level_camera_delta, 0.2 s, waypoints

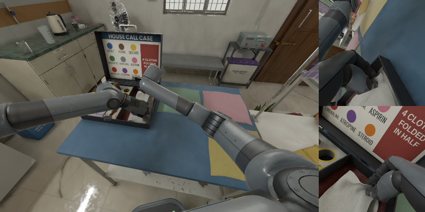R -75 478 601, -15 99 2, -1 -2 100, 0, tips 16 37 124, 24 50 125, 6 50 124, -13 42 58. L -86 476 390, 5 94 33, -100 3 8, 0, tips 17 -40 124, 24 -54 125, 6 -52 125, -13 -41 59. Base. Head -11 46. Camera 521, 0 72 70, 100 0 0

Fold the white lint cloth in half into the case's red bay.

R500500500500500500517t501492499i501514500m500515500r500499507 L500500500500500500518t500511500i501489500m500487499r500500507 B500500500
